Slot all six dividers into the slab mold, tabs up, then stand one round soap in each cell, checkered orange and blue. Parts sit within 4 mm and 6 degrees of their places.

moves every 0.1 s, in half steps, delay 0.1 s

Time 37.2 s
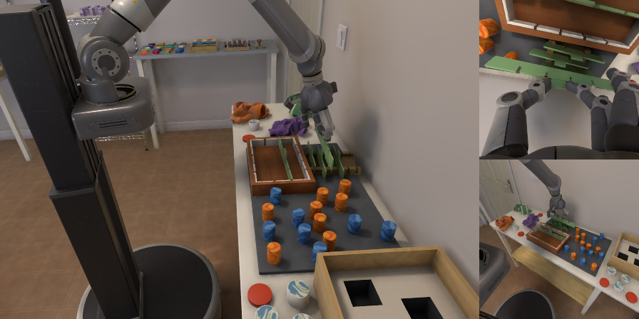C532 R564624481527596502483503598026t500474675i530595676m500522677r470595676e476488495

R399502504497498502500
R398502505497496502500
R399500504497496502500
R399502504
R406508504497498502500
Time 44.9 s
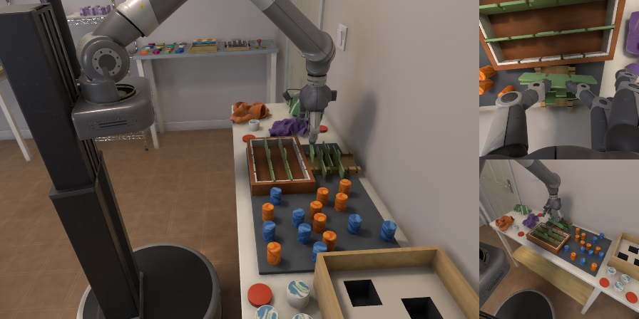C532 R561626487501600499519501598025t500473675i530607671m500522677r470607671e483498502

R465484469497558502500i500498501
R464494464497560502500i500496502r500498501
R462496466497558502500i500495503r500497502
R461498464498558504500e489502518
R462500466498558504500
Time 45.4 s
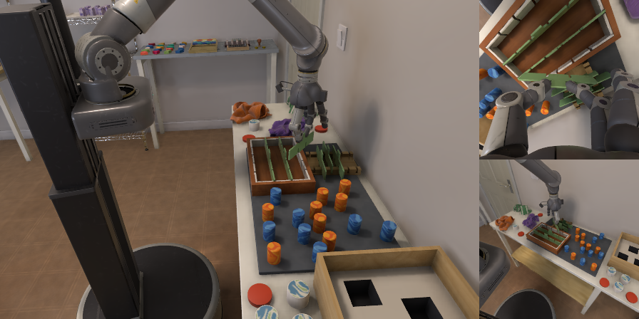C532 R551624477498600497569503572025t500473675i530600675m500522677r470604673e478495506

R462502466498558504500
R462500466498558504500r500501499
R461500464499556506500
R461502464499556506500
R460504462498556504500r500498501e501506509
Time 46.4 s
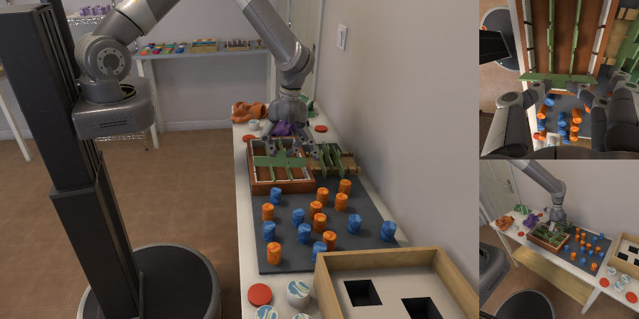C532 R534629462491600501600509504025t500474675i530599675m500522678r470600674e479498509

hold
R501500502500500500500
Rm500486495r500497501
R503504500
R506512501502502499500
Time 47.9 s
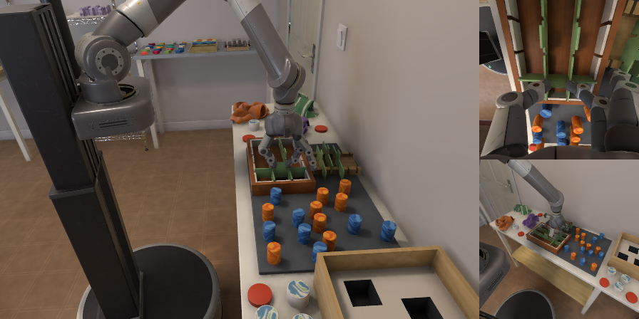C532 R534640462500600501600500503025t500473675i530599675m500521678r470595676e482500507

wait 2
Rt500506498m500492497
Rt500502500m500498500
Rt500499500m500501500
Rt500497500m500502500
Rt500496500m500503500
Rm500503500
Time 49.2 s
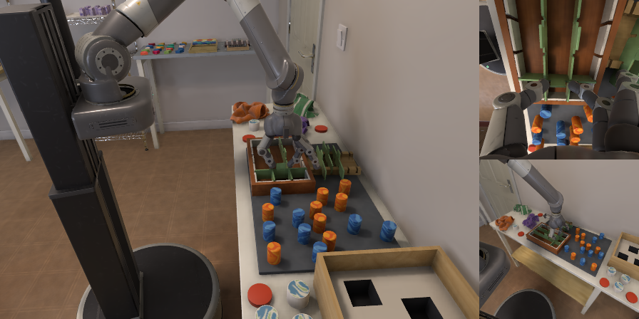C532 R534640462501600501600499503037t500469675i530615665m500529678r470610668e481500507

R500498500i500509493r500513490
R500492500i500506495r500510492
R500472500r500506495
R504458502500498500500i500502498
R519458509500488500500
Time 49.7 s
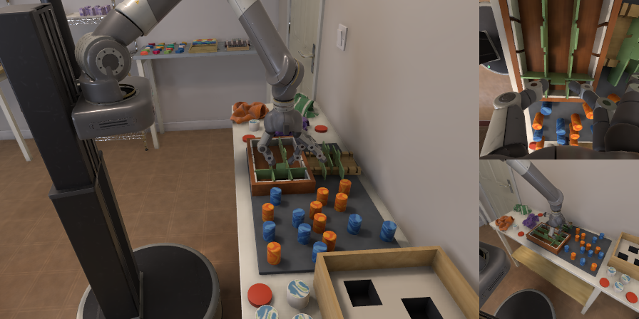C532 R534634463501600501600499503038t500468676i530624658m500529678r470624658e479497507

R535466517498476501500r500501499e494496505
R541482519498460501500e504504499
R543494521500448500500e512506489
R541498519500444500500e515506484
R543500521500444500500
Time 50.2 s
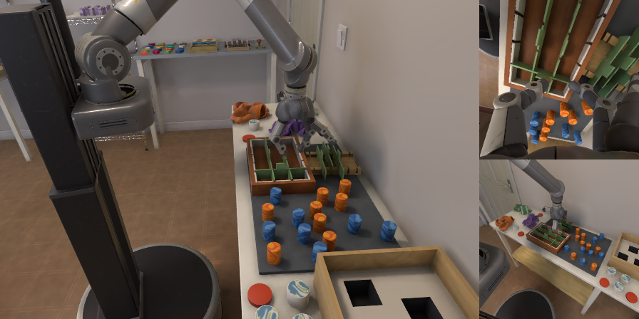C532 R545630468500600501591500542038t500468676i530625657m500529678r470625657e480497505

R544500523500446500500
R543500521499446498500
R541500519499444498500
R543498521500444500500
R544500520500446500500e516516488
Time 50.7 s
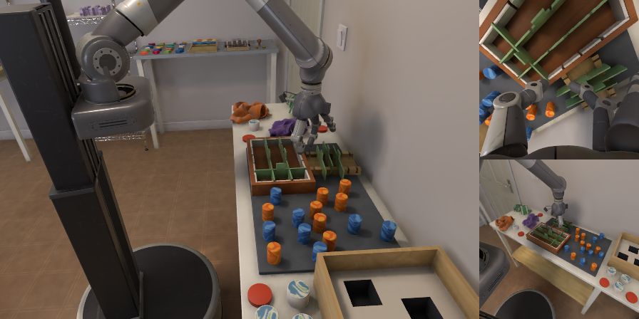C532 R557630474499600500556500583038t500468676i530625657m500529678r470625657e485499500

R543502521500446497500
R541502522500446497500
R541504519500450500500
R539514519500460500500
R532518516502472499500
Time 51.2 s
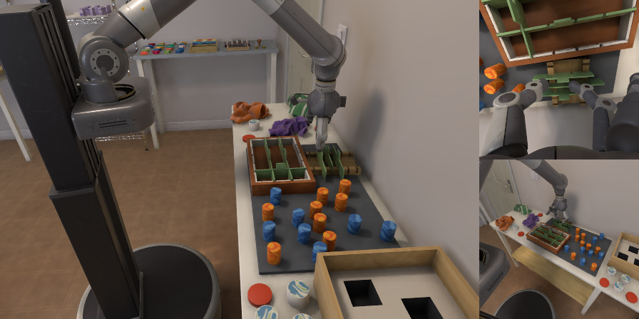C532 R569631479500600500510500599038t500468676i530625657m500529678r470625657e490505496

R517510510500486497500
hold
hold
hold
R499516498
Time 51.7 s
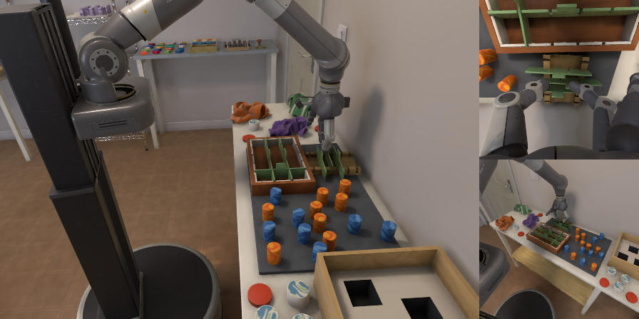C532 R571633481501600500504500600038t500468676i530625657m500529678r470625657e491506496

R497530500
R498534501
R501530502t500505500m500496500
R500524500m500495500e508518507
R499514498500500500500t500506500m500495500
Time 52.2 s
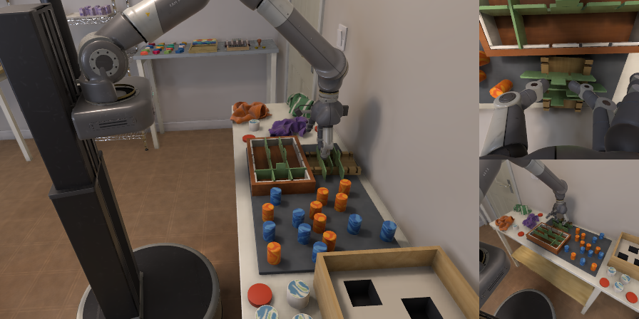C532 R571641480501600500504500600032t500471676i530625657m500526678r470625657e494511496

R500506500t500502499m500498499
R500502500t500505498i500497503m500493498r500497503
Rt500508497i500493506m500488496r500493506
Rt500510497i500493506m500485495r500493506
Ri500492506r500492506
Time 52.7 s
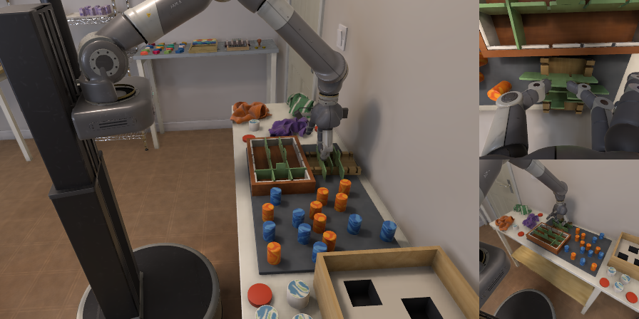C532 R571642481500600500504500600026t500474675i530619662m500523677r470619661e494512497

Ri500492506m500487496r500492506
R500496500i500492506r500492506
R500478500i500492505r500492505
R497454500500502500500i500492505r500492505
R490432500500512500500i500492505r500492505
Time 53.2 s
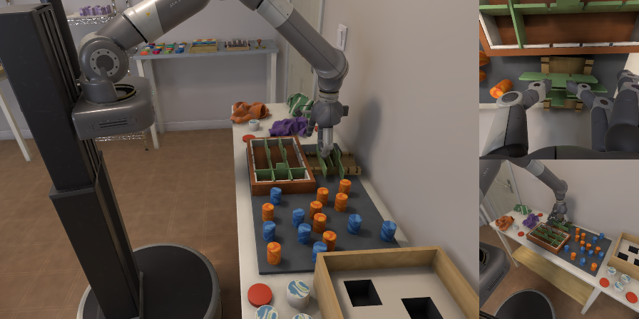C532 R571637481501600500505500600025t500475675i530607670m500523677r470608670e492508496

R482426499498524501500i500492505r500492505
R471444494497540502500i500493504r500492505
R462470496497552502500e471478531
R456486495497558502500e473486534
R454494494497558502500e475490533
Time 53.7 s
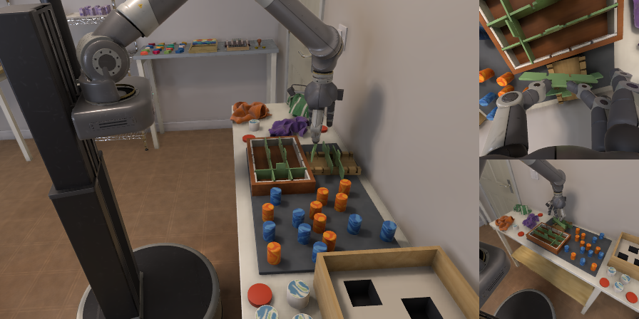C532 R562624479499600498544502590025t500475675i530599675m500523677r470598676e483499502

R452496493498558504500t500508498i500498501r500501499e478494531
R452498493498558504500
R454500494498558504500
R454502494498558504500r500498500
R454500491498558504500
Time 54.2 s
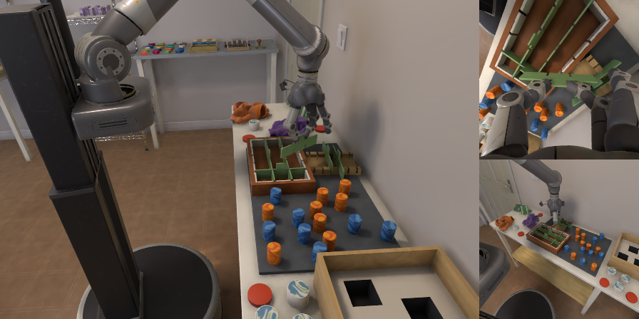C532 R549624478496600497585505552026t500474675i530598676m500523677r470598675e477497510

R452500493500558503500i500499500r500496501e483500525
R451502494501556504500e483502525
R451506494499552506500
R460520492500536503500i500498501
R471532494500516503500
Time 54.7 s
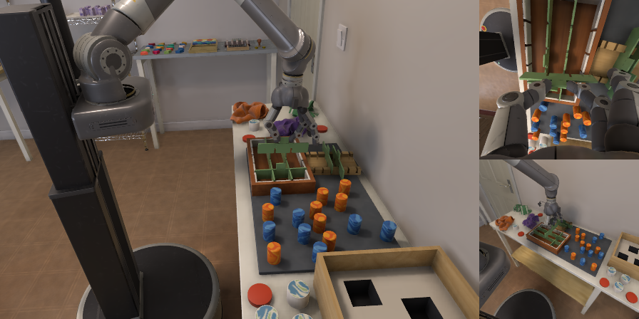C532 R536626476492600500600508506026t500474675i530596676m500523677r470594676e473497515

R483524497
R497508500500500500500
hold
hold
R498498501500500503500
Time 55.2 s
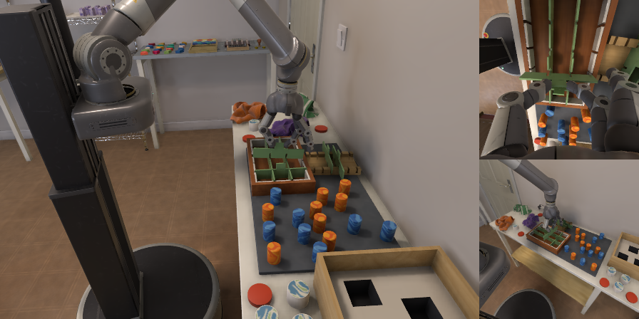C532 R534629475492600500600508503026t500474675i530595677m500523677r470594676e474498516

R498500501499502506500
R501506502
R504514502
R504518499
R504520499
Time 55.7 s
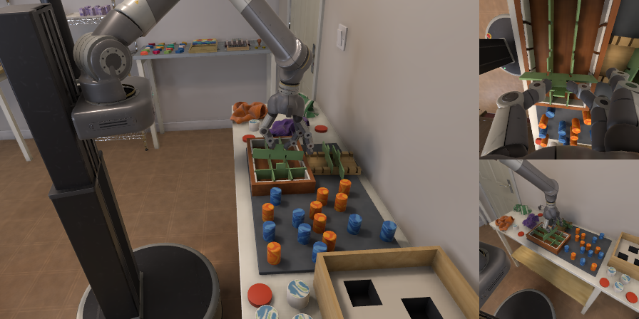C532 R534631476489599500599511502026t500474675i530595677m500523677r470594676e476501516

R504520499
R503520500500500497500
R498520501501498492500
R493520500501500487500
R492518499501500487500
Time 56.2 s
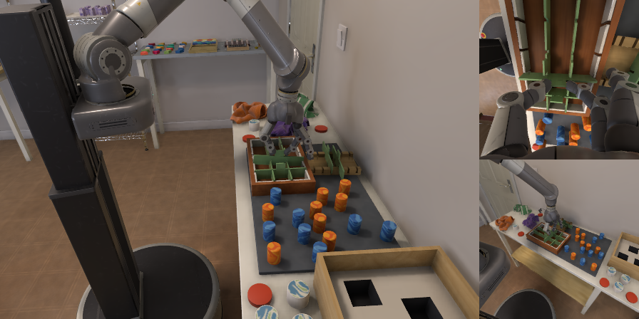C532 R534637476494600501600506503025t500474676i530595677m500522677r470594676e477502516

R494518499501500492500e496500505
R497512500e500506507
R498504501499500498500e500502503
hold
hold
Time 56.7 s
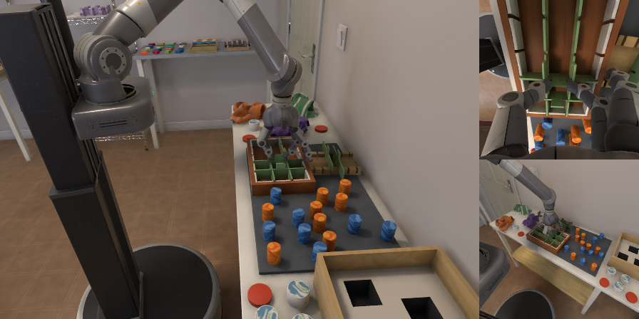C532 R533640476498600501600502503025t500474676i530594677m500523677r470594676e476502517

R500500497t500507498m500490497
Rt500502499m500497499
R499498496t500499500m500501500
R499494496t500498500m500502500
R499478496t500497500m500503500
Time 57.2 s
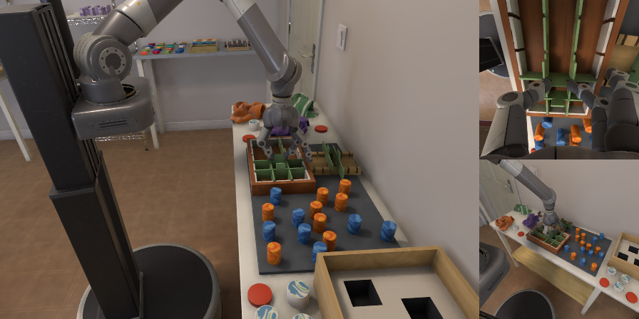C532 R533639475498600501600502503029t500473676i530594677m500525678r470594676e476502516

R503462498500498500500t500496500m500503500
R519458506500490500500i500504498r500504498
R535464511500480500500i500517491m500502500r500515493
R548478515498464501500i500519489m500502500r500522488
R552490517500450500500t500499500i500516490r500519488e518508487
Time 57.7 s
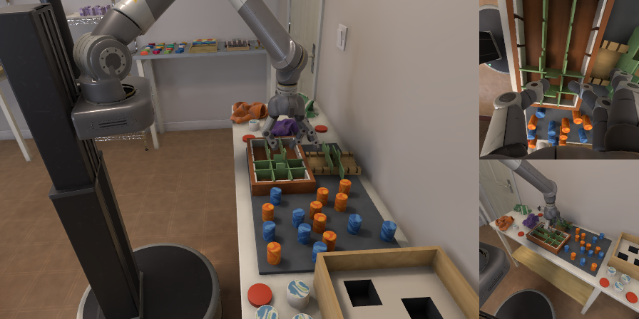C532 R540630477498600500598502519036t500469676i530608670m500528678r470607670e475498514

R552498517500446500500i500513491r500515489
R552500517499444498500i500512491r500510492
R552500517500444497500
R552500517502444499500i500505496r500504497
R551500515502444499500i500502498
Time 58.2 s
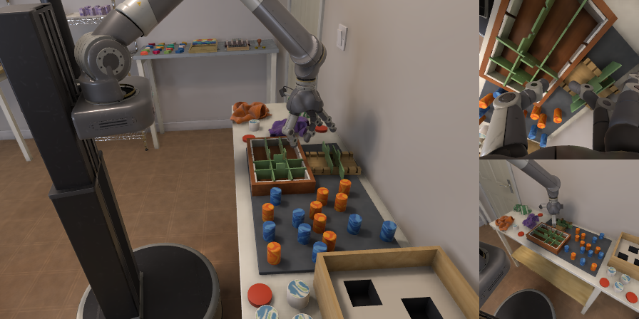C532 R555630482499600499574501567037t500468676i530623659m500529678r470624658e481501508

R552500517502444499500e521518482
R552498517500444497500
R552500517500446497500
R553502515502446499500
R551506515500446500500
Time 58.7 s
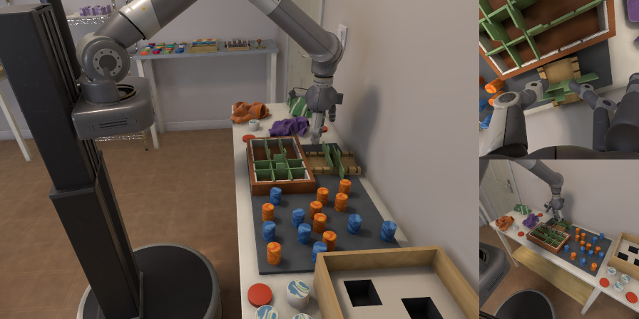C532 R569630486500600500528500596037t500468676i530624657m500529678r470625657e488506502

R545512514499458498500
R539516513500472497500
R523512508502486499500
R508504501502496499500
R500498500
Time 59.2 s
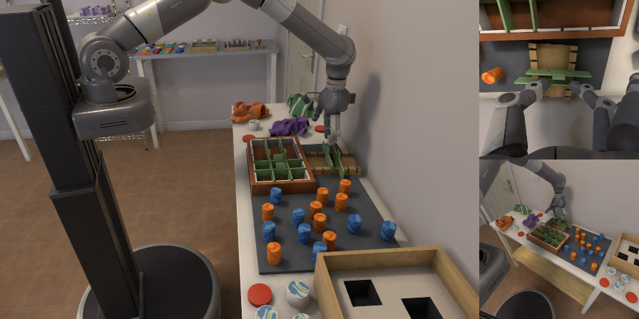C532 R578633489500600500504500600037t500468676i530624657m500529678r470625657e493513499

hold
hold
hold
R500516500
R498532501
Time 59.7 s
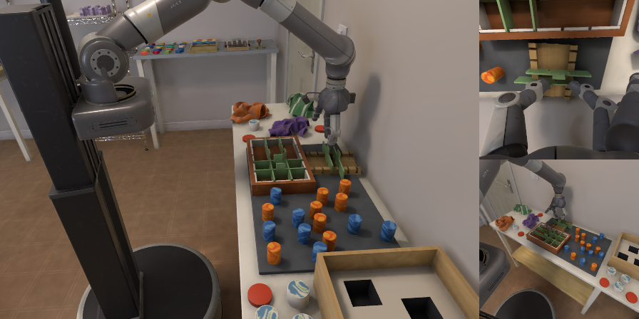C532 R577634489501600500504500600037t500468676i530624657m500529678r470625657e494513499

R500538500
R502532499t500504500m500496500e508522507
R499522498t500505500
R498514501m500496500
Rt500501500m500499500
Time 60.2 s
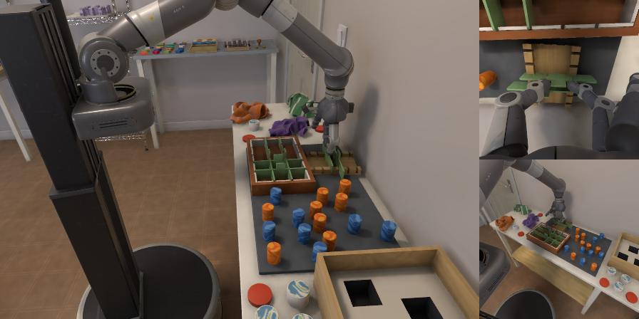C532 R577641489500600500504500600030t500472676i530624657m500526678r470625657e495518500

R500502500t500503499i500499501m500495499r500499501
Rt500506498i500494505m500490497r500496504
Rt500510497i500493506m500485495r500492507
Ri500492506m500487496r500491507
Ri500492506r500492507
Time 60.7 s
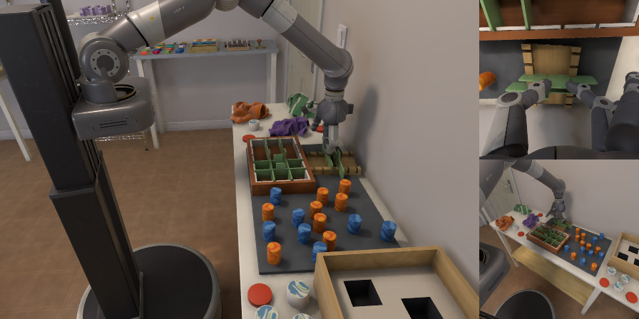C532 R577642489500600500504500600026t500474675i530618663m500523677r470618663e495518500

R499496498i500492506m500487496r500492506
R499476498i500492505r500492505
R499454498500502500500i500492505r500492505
R490432500500510500500i500492505r500494504
R478422504498522501500i500492505r500493504
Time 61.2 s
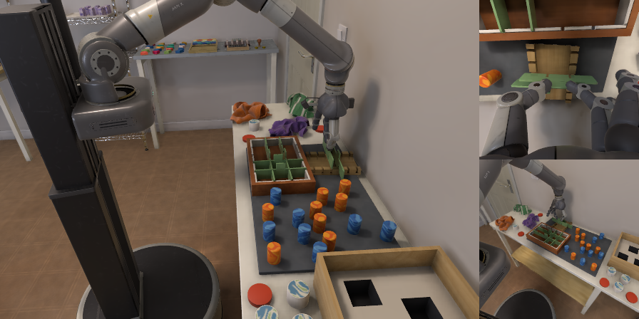C532 R577633489501600500508500600025t500474675i530606671m500523677r470606671e492511500

R462440503497538502500i500492505
R451468501497552502500e464468536
R447488502497560502500r500497502e465478540
R445496503497560502500i500499500r500497501e468484538
R444500501498558504500e469488535
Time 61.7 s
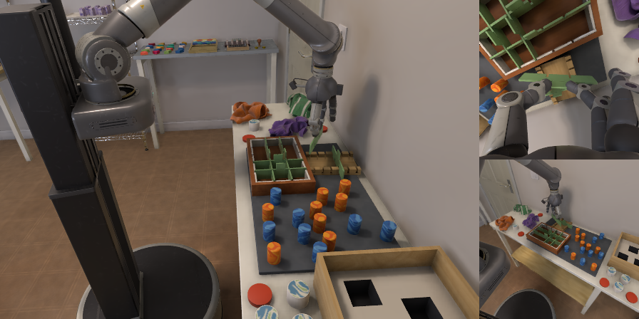C532 R563624489499600497553503584025t500474675i530598675m500523677r470600675e482502509

R443500500498558504500e470492534
R444500501498558504500i500498501r500497501
R442500502498558504500
R441500501499560506500
R443500500499558506500
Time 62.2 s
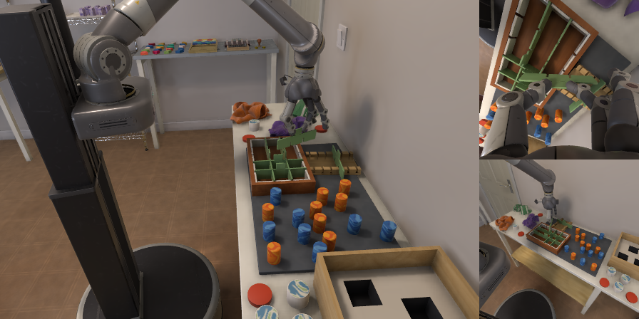C532 R547624490495600498591506542025t500474675i530596676m500523677r470596676e473499517

R443502500499558506500e472498530
R441506501501554504500e472500530
R452522503500536503500e483502520
R468532501498514501500e498510511
R484524499e502508506
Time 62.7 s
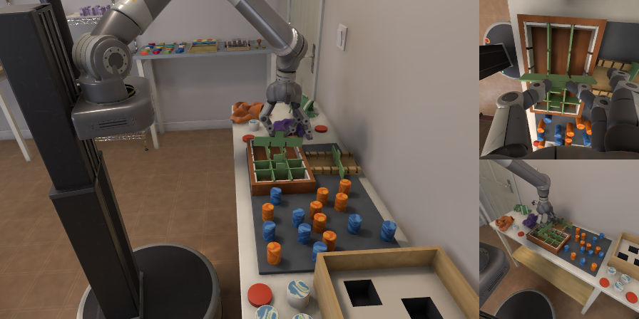C532 R534628490492600500600508503025t500474675i530596676m500523677r470596676e468499523

R496508498501500502500e503504500
R500500500
hold
hold
hold
R503506500498500501500
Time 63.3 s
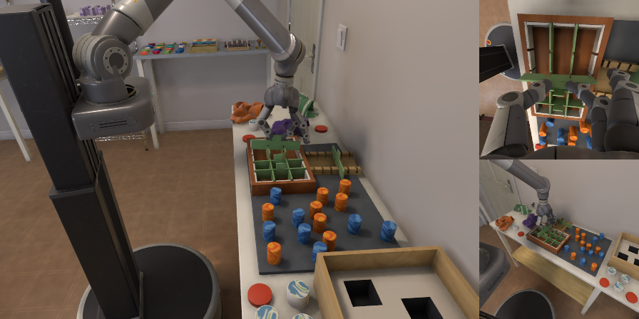C532 R533629490491600501600509503025t500474675i530596676m500523677r470596676e468500523

R504514499
R506520501498500501500
R503520500
R503520500
R503520500500500497500
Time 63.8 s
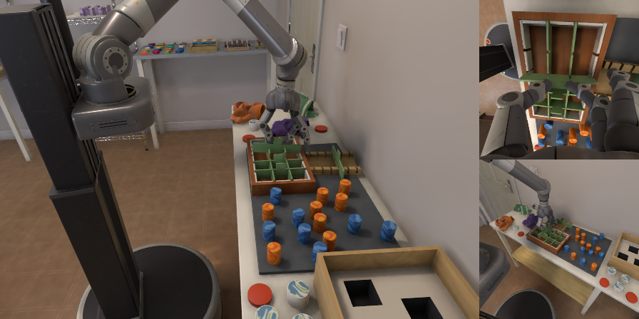C532 R534633490490600500599510503025t500474675i530596676m500523677r470596676e471504524

R499520498500500493500
R494520499501500487500
R493520500501500487500
R494518499500500490500
R497512500
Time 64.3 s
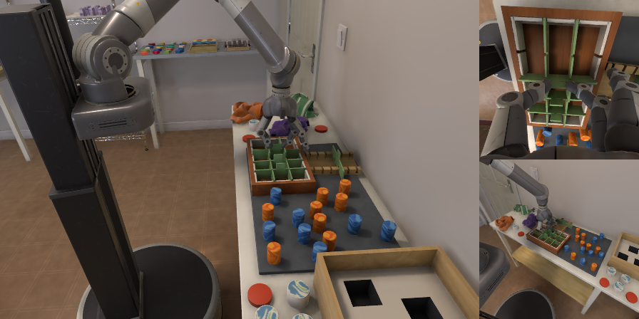C532 R533639490498600500600502503025t500474675i530596676m500522677r470596676e470503525

hold
hold
hold
Rt500505499m500494498
R501498502t500499500m500499500
R501498504t500498500m500501500
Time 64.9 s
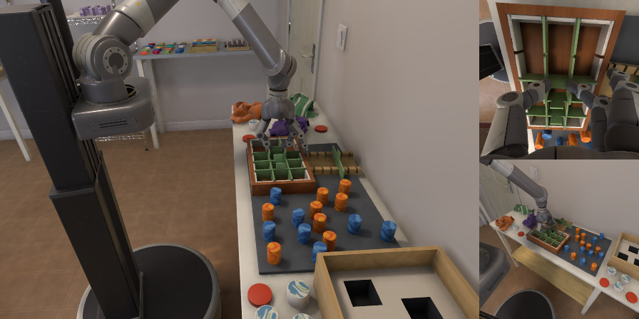C532 R533640490499600500600501503027t500473676i530596676m500523677r470596676e470503525

R500494507t500497500m500503500
R499476506t500497500m500504500
R503458500
R520456493500492500500i500508496m500503500r500508496e494484492
R540464491500482500500i500517490m500502500r500518490e511496487
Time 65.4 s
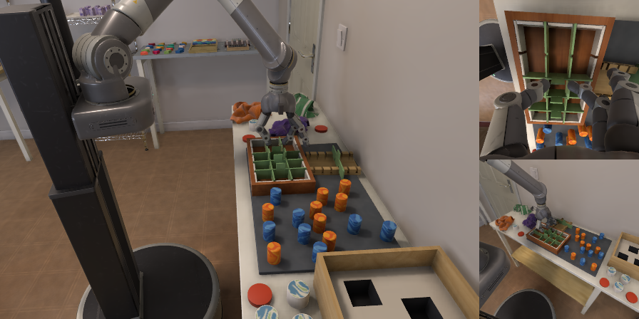C532 R535632491500600500600500506035t500469676i530597676m500527678r470597675e467500524

R555480487500464500500i500517490m500502500r500520488
R559494486500450500500t500499500i500516489r500518488
R561498485500444500500i500514490r500513490
R562498487500442500500i500510492r500509493
R562500487500444500500i500507494
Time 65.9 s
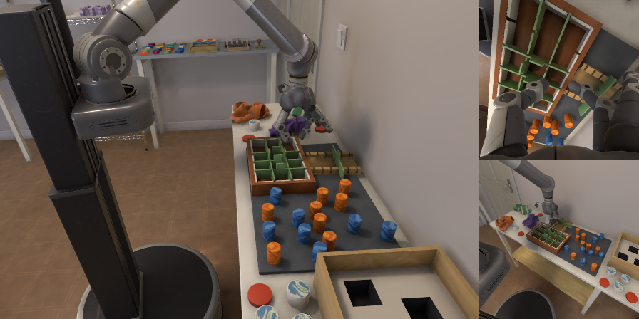C532 R551630487499600500587501550037t500469676i530621660m500529678r470622659e477501514

R562500487500444500500e536520468
R562500487500444497500
R561500488500444497500
R559498486502444499500
R559500486502444499500r500500499
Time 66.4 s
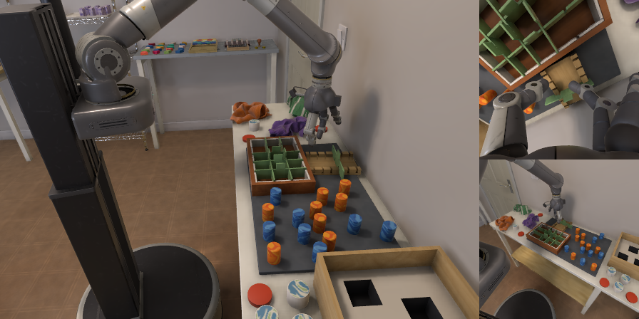C532 R568630483500600500548500588037t500468676i530624657m500529678r470624657e488507504

R562502487500444497500
R561504488500446500500r500501499e535540467
R553512488500458500500r500503497
R545518490500474497500r500503497
R525512494500488497500r500505496
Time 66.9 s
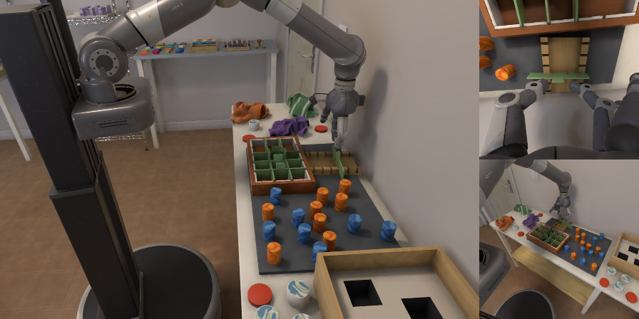C532 R584632480500600500506500600037t500468676i530624657m500529678r470621660e497517494

hold
Rr500505496
hold
R500502500r500501499
R500516500
